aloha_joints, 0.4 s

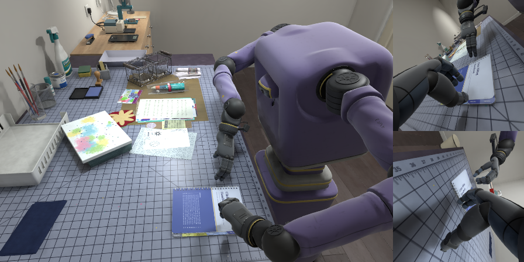R joints 86 -17 -93 75 46 -53 4, 461 250 30, 42 -2 -91, 1 100 -1, 83, tips 17 -11 104, 26 92 107, 7 92 107. L joints 84 88 -93 84 155 -60 -97, 462 474 49, 15 -31 -94, -44 83 -35, 26, tips 17 -19 106, 26 -61 107, 7 -61 107. Torso joints 212. Camera 600 853 646, -8 -79 -61, -100 9 2
[1.463, 1.542, -1.623, 1.470, 2.713, -1.039, -1.694, 0.32, 0.017, -0.019, 0.106, 0.026, -0.061, 0.107, 0.007, -0.061, 0.107, 1.497, -0.296, -1.616, 1.301, 0.811, -0.924, 0.068, 1.00, 0.017, -0.011, 0.104, 0.026, 0.092, 0.107, 0.007, 0.092, 0.107, 0.212]

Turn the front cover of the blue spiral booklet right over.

[1.442, 1.522, -1.630, 1.451, 2.731, -1.036, -1.732, 0.32, 0.017, -0.019, 0.106, 0.026, -0.062, 0.107, 0.007, -0.062, 0.106, 1.482, -0.312, -1.624, 1.289, 0.791, -0.932, 0.094, 1.00, 0.017, -0.010, 0.104, 0.026, 0.092, 0.107, 0.007, 0.092, 0.107, 0.212]
